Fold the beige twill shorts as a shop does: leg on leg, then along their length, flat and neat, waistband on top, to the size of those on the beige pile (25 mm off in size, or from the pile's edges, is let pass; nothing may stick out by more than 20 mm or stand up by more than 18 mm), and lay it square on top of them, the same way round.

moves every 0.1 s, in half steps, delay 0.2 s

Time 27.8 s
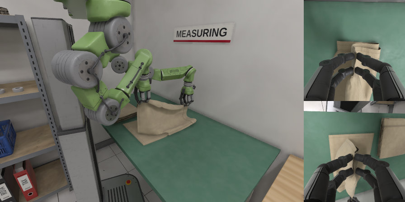C523 R485582440492596526442474577000t518491644i518507644m482508644r482492645e455561367 L565615502500600500560500420000t518509644i518493644m482492644r482507644e489549487

hold
hold
hold
hold
hold
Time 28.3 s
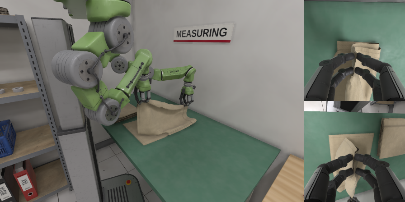C523 R485582440492596526442474577000t518491644i518507644m482508644r482492645e455561367 L565615502500600500560500420000t518509644i518493644m482492644r482507644e489549487

hold
hold
hold
hold
R499496498 L499494498
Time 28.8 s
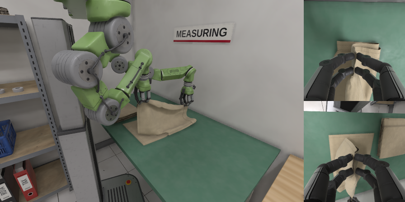C523 R485582440492596526442474577000t518491644i518507644m482508644r482492645e455561367 L565615502500600500560500420000t518509644i518493644m482492644r482507644e489549487

R499492496504500499500 L502490494
R500488494 L505488491
R500488494504502499500 L505488489
R502488492504502499500 L505488489
R503490490506500500500 L505488489
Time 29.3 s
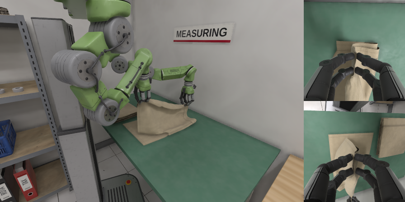C523 R486580439492596529443472577000t518491644i518507644m482508644r482492645e454561367 L566613500500600500560500420000t518509644i518493644m482492644r482507644e490548487

R503490490506500500500 L507488490
R503492488504502499500 L507488490
R504496485502502499500 L508490488
R507500481502500499500 L508490486
R513500477 L509490484
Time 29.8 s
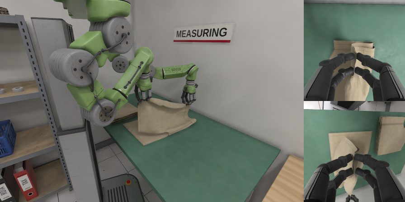C523 R487578437493594533443469576000t518491644i518507644m482508644r482492645e450561365 L568610497500600500560500420000t518509644i518493644m482492644r482507644e492546485

R516498471501500498500 L511490482
R518498468 L512492480
R518500466501500498500 L512492480
R520500466 L512490480
R520498466501502498500 L510492480
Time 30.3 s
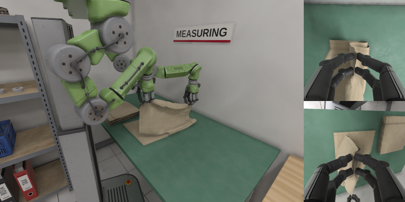C523 R492579428494594534443469576000t518491644i518507644m482508644r482492645e443558366 L572608492500600500560500420000t518509644i518493644m482492644r482507644e495543483

R517500470501502498500 L509492482
R516500473 L508494486
R512500480501500496500 L507496491
R508502488 L504498495
R502504494496500499500 L501500498
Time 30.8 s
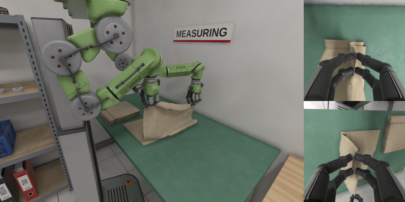C523 R497579421495594535443469576000t518491644i518507644m482508644r482492645e438557372 L575607488500600500560500420000t518509644i518493644m482492644r482507644e498541482

R496506499494500500500 L498504499
R494514500494500498500 L498508499
R496520501494500498500 L498510501
R493522502492498498500 L498512501
R493522504492498498500 L499512502
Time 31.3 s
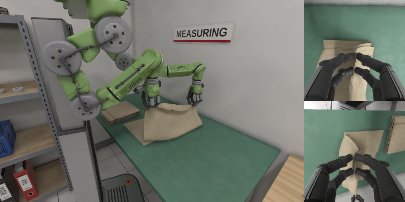C523 R498582420496595531443473577000t518491644i518507644m482508644r482492645e439559370 L576609487500600500560500420000t518509644i518493644m482492644r482507644e499541481

R492522506492500498500 L498512501
R490520507492500498500 L497510503
R487520511492500498500 L495510505
R485520515492500500500 L494508507
R484518518494498500500 L491508508
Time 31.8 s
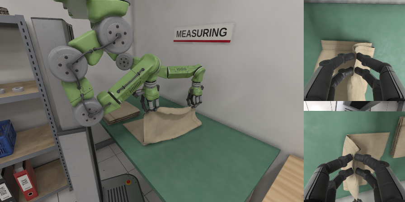C523 R496588421498597523442480579000t518491644i518507644m482508644r482492645e442562366 L575612488500600500560500420000t518509644i518493644m482492644r482507644e499542482

R484518520494498498500 L491510510
R483518522494500498500 L493510510
R481518522494500498500 L490508512
R481518522494500500500 L490506512
R481516522494500500500 L491508510
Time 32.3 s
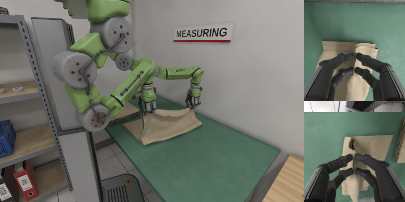C523 R492593426498599517441485579000t518491644i518507644m482508644r482492645e448566363 L574615490500600500560500420000t518509644i518493644m482492644r482507644e497544483

R481514522494498498500 L493506510
R483514522496498499500 L491506510
R484512520496500499500 L491506510
R485510516e513500504 L491506508
R489506509498500499500e506496502
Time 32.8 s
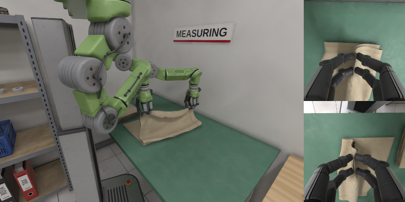C523 R488598432499599511440491580000t518491644i518507644m482508644r482492645e455568364 L572617493500600500560500420000t518509644i518493644m482492644r482507644e496546484

R495502503
hold
hold
L498498501
hold
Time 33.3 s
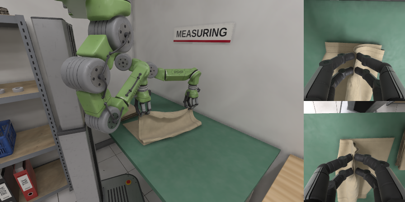C523 R487599434499599510440492580000t518491644i518507644m482508644r482492645e456568364 L572618494500600500560500420000t518509644i518493644m482492644r482507644e496546484

hold
L497498503
hold
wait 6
R492506506 L495500503
R487512515498500499500 L492502506
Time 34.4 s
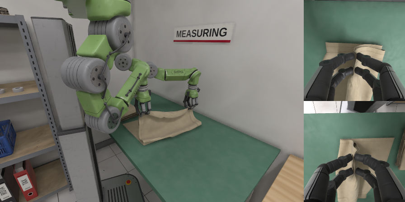C523 R487599434499599510440491580000t518491644i518507644m482508644r482492645e456568364 L572618495500600500560500420000t518509644i518493644m482492644r482507644e496546484

R484516520496500499500 L491504508
R481518522496500499500 L491504510498500499500
R481520522496500499500 L491506510
R481520524496500499500 L490506512499500498500
R478524525494500498500 L490506512
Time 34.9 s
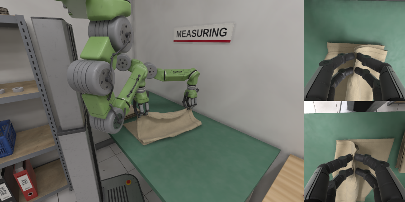C523 R483604439500600507440495580000t518491644i518507644m482508644r482492645e459570367 L570619497500600499560499420000t518509644i518493644m482492644r482507644e494547486

R476524526494500498500 L488508513499500498500
R475526528494500498500 L488510513
R477526529494500498500 L488510513498500499500
R477526529494500498500 L488510513498500499500
R477526529496500499500 L488510513499500498500
